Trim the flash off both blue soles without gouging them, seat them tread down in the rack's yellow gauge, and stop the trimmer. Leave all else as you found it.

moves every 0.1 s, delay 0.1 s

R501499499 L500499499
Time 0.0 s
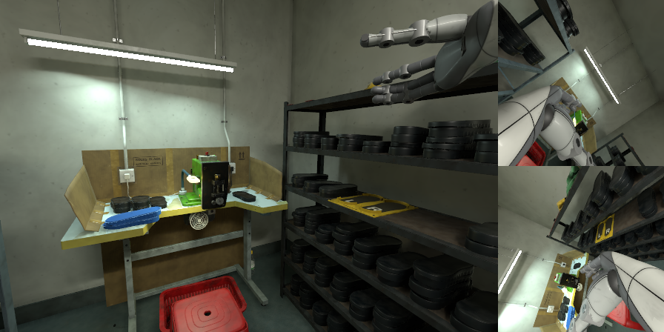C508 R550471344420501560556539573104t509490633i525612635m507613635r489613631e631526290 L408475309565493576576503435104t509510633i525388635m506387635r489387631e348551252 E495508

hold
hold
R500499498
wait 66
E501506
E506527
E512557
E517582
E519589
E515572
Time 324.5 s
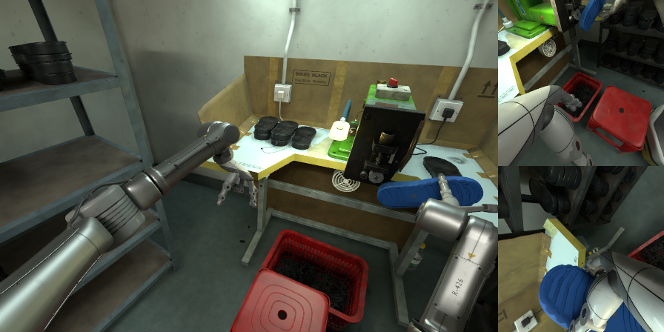C532 R645607380549484586543590491104t509490633i525612635m507609635r489609632e574640278 L490623388486587453418463457104t509510633i526388635m507387635r489457571e431579327 E500532

Rt503536503
R499499498t503536503
R497500493t503536503e486502502 L499498500501500500500
R493502486500500500500t503536503e476504499 L500498502501500501500
R487504480498501497500t503536503e487509486 L500498504502500502500
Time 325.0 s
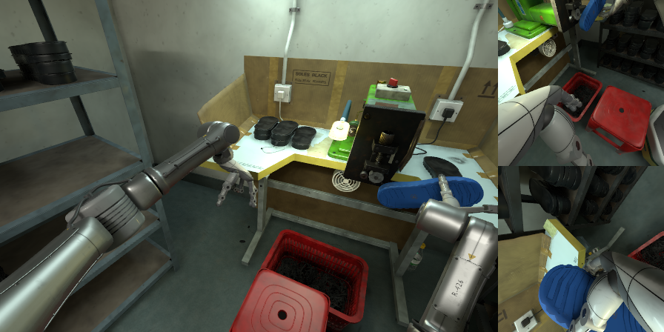C532 R645607379549484586543590491104t509490633i525612635m507609635r489609632e572640278 L490623388486587454418464457104t509510633i526388635m507387635r489457571e430579327 E500532

R483503479494502493500t503536503e507511475 L500497505503500503500
R478497489488502487500t503536503e523506480 L500496505504500503500
R473490501483503481500t503536503e533498491 L501496505503500503500
R469488508481503477500t503536503e526495501 L500497504502500502500
R468488509481503476500t503536503e511495506 L500497504502500502500
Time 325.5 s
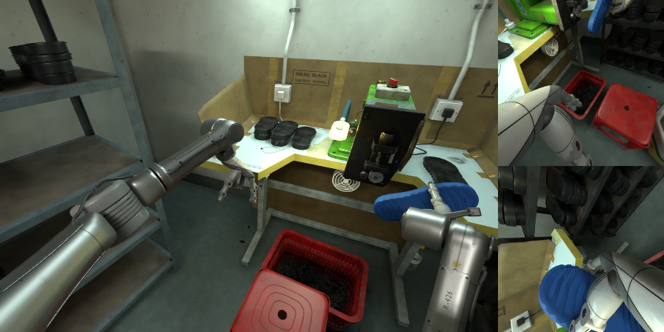C532 R636607373549490586558578476104t509490633i525612635m507609635r489609632e576644270 L490622391482589458419462455104t509510633i526388635m507387635r489457571e434576328 E500532

R466488508482502475500t503536503 L500496503503500502500
R465488507483501475500t503536503 L501495503502500503500
R463490506484500475500t503536503r500496500 L501496502502500503500
R462491506485500474500t503536503 L502496502502500502500
R460493505486499474500t503536503r500495500 L501496502502500502500
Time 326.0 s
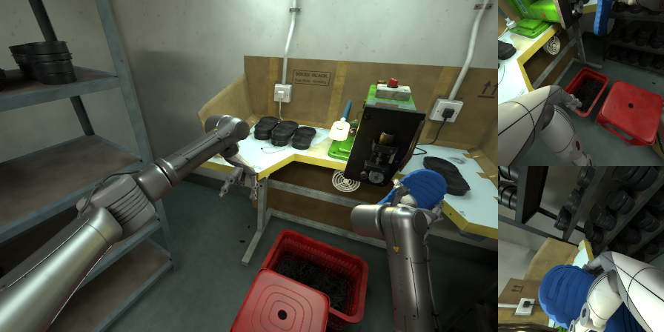C532 R619603377549496587582534455104t509490633i525612635m507609635r489608631e578642271 L491620394478589460421459454104t509510633i526388635m507387635r489457571e437574329 E500532

R459494505487498473500t503536503 L501495502501500502500
R458496504487497473500t503536503r500494501 L501495501501500502500
R458498503488497473500t503536503 L501495501501501502500
R456499502489497473500t503536503 L501495500501501502500
R455501501490496472500t503537503 L501495500501500502500
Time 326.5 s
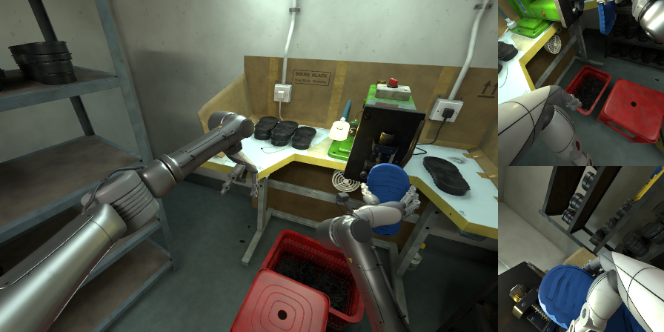C532 R597601380544495590588481456104t509490632i525611635m506608635r489608631e578643269 L491619395474589462423458453104t509510633i526388635m507387635r489457571e439571329 E500532

R454502501490496472500t503537503 L502495500
R454504500491495471500t503537503m500486500 L502495499500500501500
R453506500492495471500t503537503 L502495499500500501500
R453508499493495471500t503537503 L502496498500500502500
R452509499493495471500t503537503 L503496498
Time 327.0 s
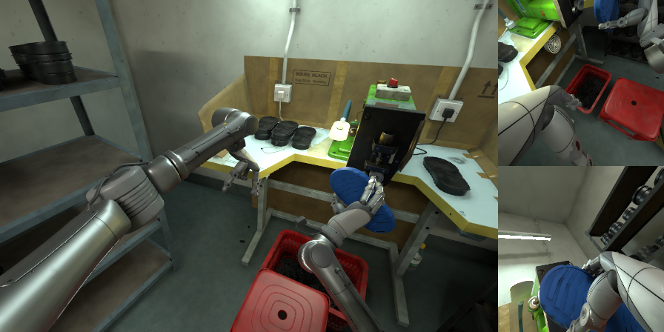C532 R573603380534491594567433469104t509489632i525611635m506608635r489608631e581644266 L493617396472588463424456453104t509510633i526388635m507387635r489457571e442569330 E500532

R452511499494494470500t503537503e514496501 L503496497
R452513499495494470500t503537503e515495504 L503496497
R453515499496494470500t503537503e512494506 L503496497499501500500
R453517498498495470500t503537503i499482504e509494507 L503496496
R454519498499495470500t503537503e508494509 L503496495
